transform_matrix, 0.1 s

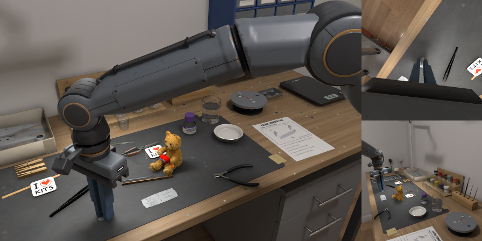R 510 591 12, 0 -1 -100, 86 50 0, 11. Camera -9 682 544, 75 -41 -51, -48 -88 0
matrix: -0.504 0.864 0.004 0.510 0.864 0.504 -0.006 0.591 -0.007 0.000 -1.000 0.012; gripper: 0.011

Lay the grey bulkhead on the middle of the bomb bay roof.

matrix: -0.496 0.868 0.004 0.509 0.868 0.496 -0.006 0.588 -0.007 0.000 -1.000 0.017; gripper: 0.009
